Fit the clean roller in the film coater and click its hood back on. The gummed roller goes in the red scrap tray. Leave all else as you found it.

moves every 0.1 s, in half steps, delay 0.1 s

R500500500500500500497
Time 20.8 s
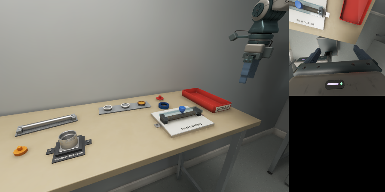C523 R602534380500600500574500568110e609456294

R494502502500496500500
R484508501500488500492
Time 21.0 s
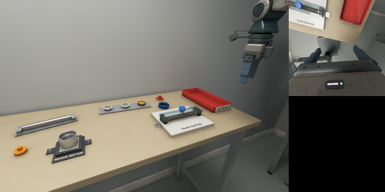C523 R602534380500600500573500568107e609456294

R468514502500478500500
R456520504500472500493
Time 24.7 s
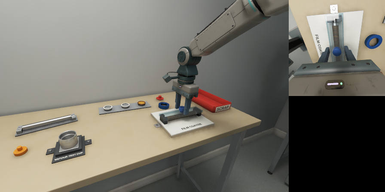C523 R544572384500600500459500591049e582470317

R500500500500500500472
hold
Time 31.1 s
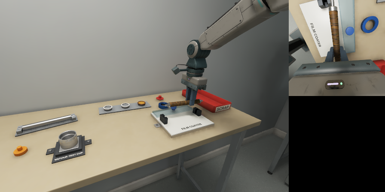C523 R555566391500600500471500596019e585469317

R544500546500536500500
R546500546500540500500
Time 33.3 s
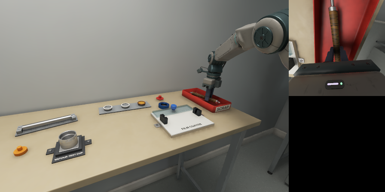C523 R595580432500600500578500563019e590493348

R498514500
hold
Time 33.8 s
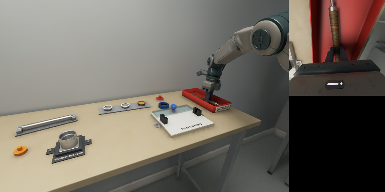C523 R595582432500600500578500563019e590494349

hold
hold
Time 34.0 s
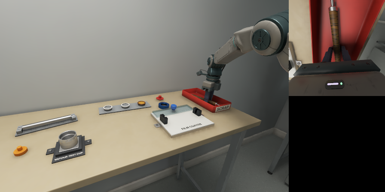C523 R595582432500600500578500563038e590494349

hold
hold
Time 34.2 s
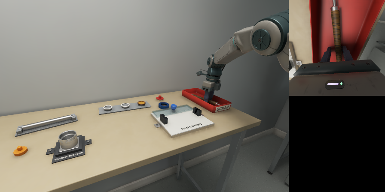C523 R595582432500600500578500563038e590494349

hold
hold
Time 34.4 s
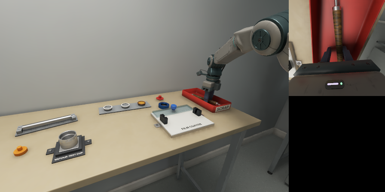C523 R595582432500600500578500563038e590494349

R500482500
R500464500
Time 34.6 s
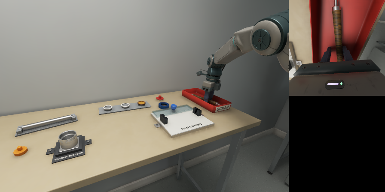C523 R595582432500600500578500563038e590494349

R500444500
R500434498
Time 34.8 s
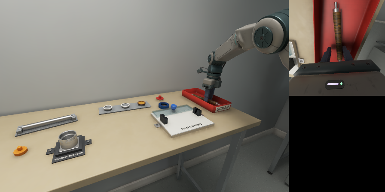C523 R595578432500600500578500563038e590493348

R502432492
R503442482
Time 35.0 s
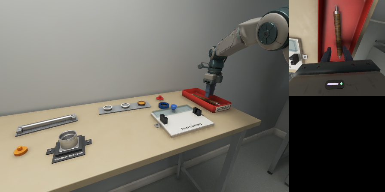C523 R595570431500600500578500563038e591490346

R504460470500492500500
R506474462500484500500
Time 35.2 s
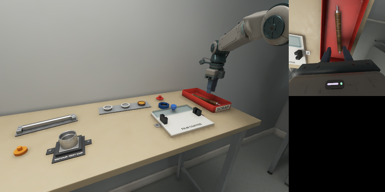C523 R595565429500600500577500563038e592487344

R506486462500482500500
R504494468498486500500
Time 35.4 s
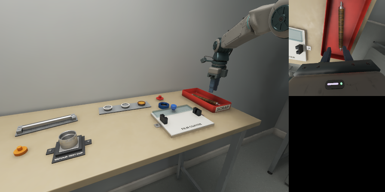C523 R596562425500600501573500568038e592483340

R501500482e495490488
R500500494500498500500e494498496
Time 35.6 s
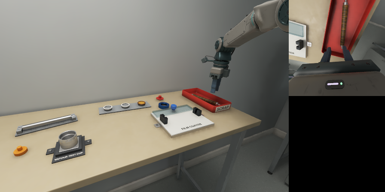C523 R597562422500600500570500572038e593480337

hold
hold
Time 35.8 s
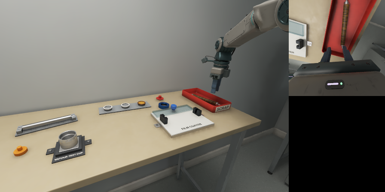C523 R596562422500600500570500572038e592480337

hold
B503500506
B509500515
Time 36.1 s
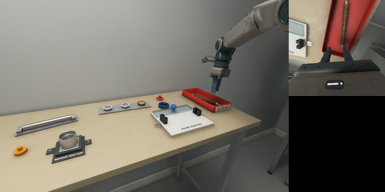C523 R597562422500600500570500572038e592480337

B516500528
R496502500 B522501540
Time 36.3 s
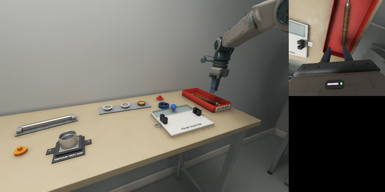C523 R594562422500600500569500573038e590480337

R496502500 B528501550
B533502558
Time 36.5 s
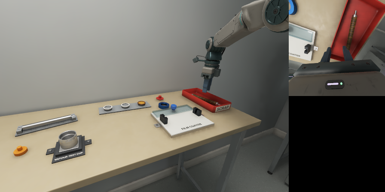C523 R582562423500600500565500576038e583480338

B538502564
R498500500 B541503572
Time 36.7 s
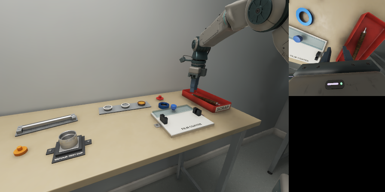C523 R564562424500600500558500581038e572480339

B544503576
R498500498500498500500 B546504580
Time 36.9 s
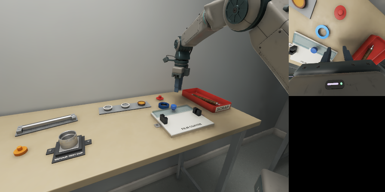C523 R541562423500600500549500587038e559480339

B547504580
B547504581
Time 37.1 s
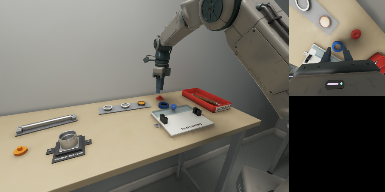C523 R516562418500600500538500592038e543480337

B546504578
R500498500 B544503575
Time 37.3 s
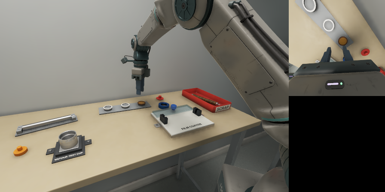C523 R491562410500600500526500596038e528480334

B541503569
B537503563
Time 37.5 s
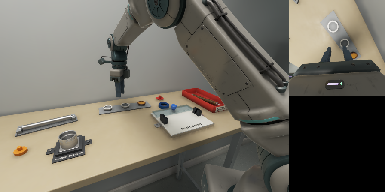C523 R468562401500600500515500599038e514480328

R502500500 B533502557
B528502547
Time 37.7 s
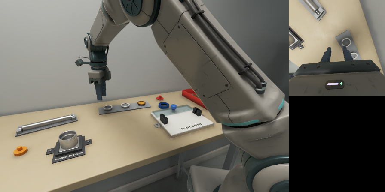C523 R450562390500600500505500600038e502480323

B522502536
R502498502 B516501527
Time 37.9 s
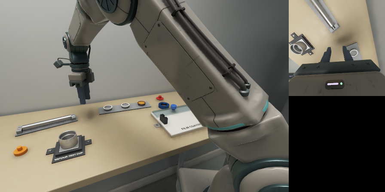C523 R436562381500600500498500600038e494480318

R504498502 B509501515
R504500504500502500500
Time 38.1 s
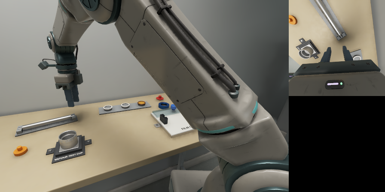C523 R429562375500600500494500600038e489480314

hold
hold
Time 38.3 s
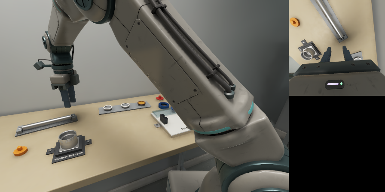C523 R428562375500600500493500600038e488480314

hold
R490502499500492500500 B500500500
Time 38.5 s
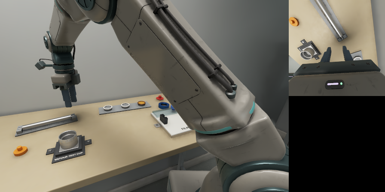C523 R428562375500600500494500600038e488480314

R482502499500484500500
R470504498500474500500
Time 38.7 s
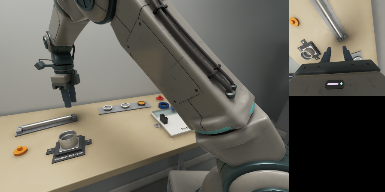C523 R427562375500600500492500600038e488480314

R462506500500466500500
R460506500500466500500
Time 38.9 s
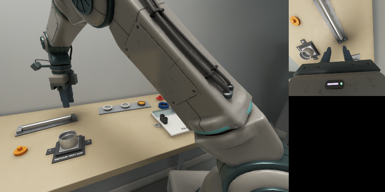C523 R425563375500600500483500599038e486482315

R462506498500468500500
R470506498500472500500
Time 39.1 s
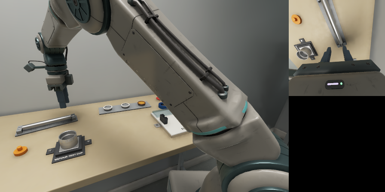C523 R420563375500600500471500596038e484485317

R476506499500476500500
R480510499500478502500
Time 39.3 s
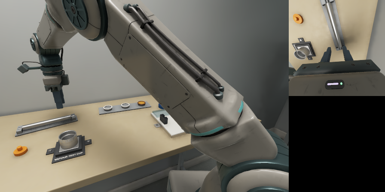C523 R417564374500600500461500592038e483487318

R480512499500478502500
R482524499500484500500
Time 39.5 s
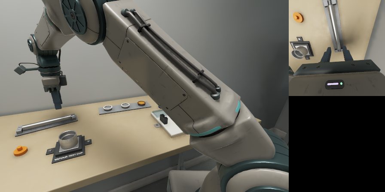C523 R415565374500600500453500588038e482489319

R484534499500492500500
R488530499
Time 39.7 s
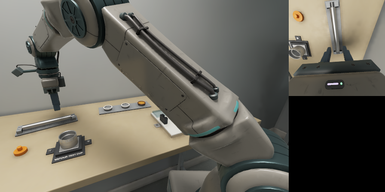C523 R413567374500600500447500585038e480491320

R496520500
R500510500500500500500
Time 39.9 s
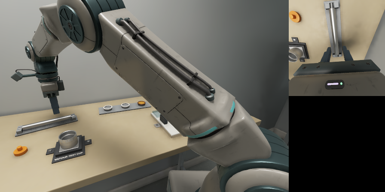C523 R411571374500600500446500584038e479492321

R500506500
hold
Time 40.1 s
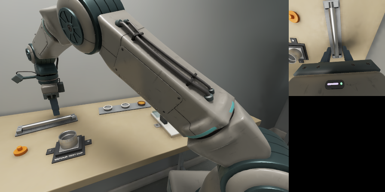C523 R411572374500600500446500584038e479493321

R500500500
hold
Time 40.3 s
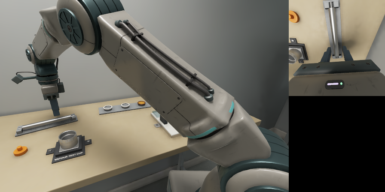C523 R411572374500600500446500584038e479493321

hold
R496518494
R495536490500498500500
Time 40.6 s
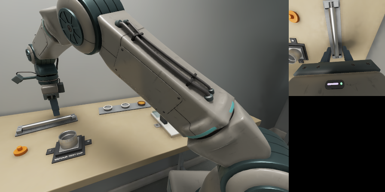C523 R411572374500600500446500584038e479493321

R495544490
R498538496
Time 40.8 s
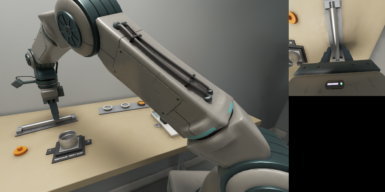C523 R410577373500600500446500584038e478494321

R500526498
R500512500
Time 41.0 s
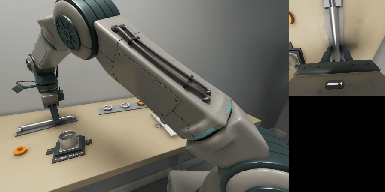C523 R410581373500600500446500584038e477495321

hold
R500500500
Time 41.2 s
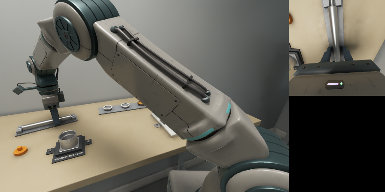C523 R410582373500600500446500584038e477496321

R500500500500500500462
hold
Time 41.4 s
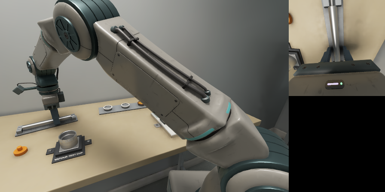C523 R410582373500600500446500584037e477496321

hold
hold
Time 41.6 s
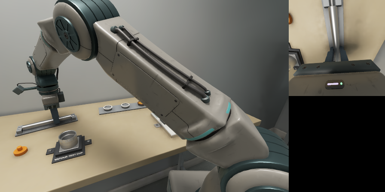C523 R410582373500600500446500584019e477496321

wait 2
R500480500
R500458500
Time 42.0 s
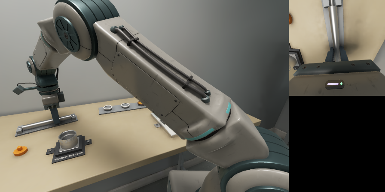C523 R410582373500600500446500584019e477496321

R502438500
R506432500
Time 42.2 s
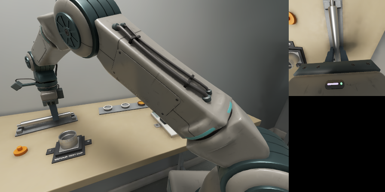C523 R410576373500600500446500584019e477494321

R520440503
R538454504e527462485
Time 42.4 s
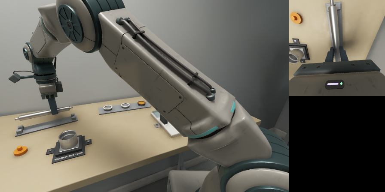C523 R411569373500600500446500584019e479492320

R562474505500502500500
R580490506500504502500
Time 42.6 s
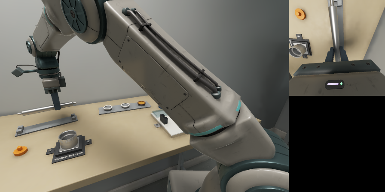C523 R416565373500600500446500584019e482488319

R598498511
R608498511498504500500
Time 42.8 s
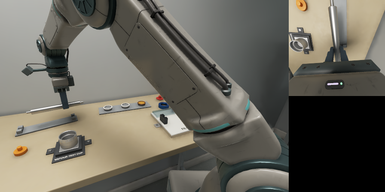C523 R425565374499600500447499585019e487482317

R610498510
R610498510498504500500
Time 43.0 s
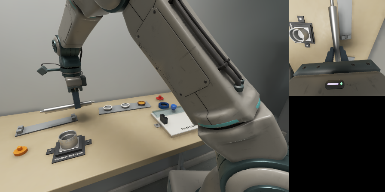C523 R437565375499600500448500586019e493476317

R610498512
R612498512500504500500
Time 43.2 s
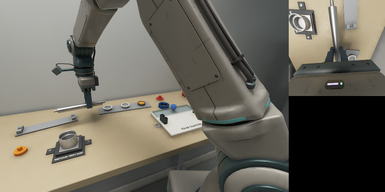C523 R448565376499600499449500586019e500471316

R610498510500504500500
R610498510
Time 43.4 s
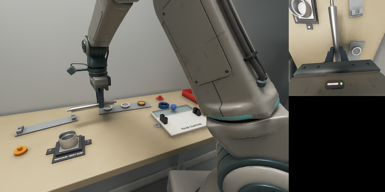C523 R460565378499600500450500587019e507467315

R610500512498504502500
R610500512
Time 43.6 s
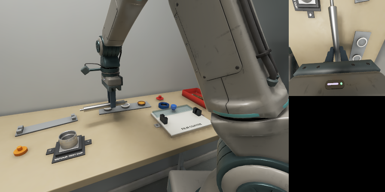C523 R471565379498600499451500587019e513464314

R610498512500504500500
R608498509500504500500
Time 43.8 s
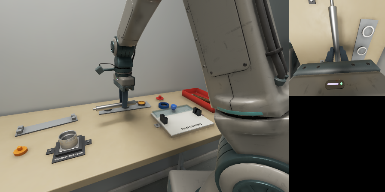C523 R483565380497600499452500588019e519461314

R608498511
R610498512500504500500
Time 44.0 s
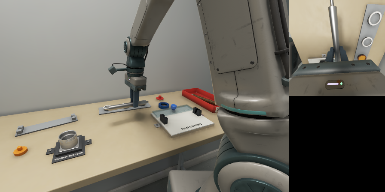C523 R495565381497600499454500589019e525459313

R610500512500504500500
R608500509498504500500
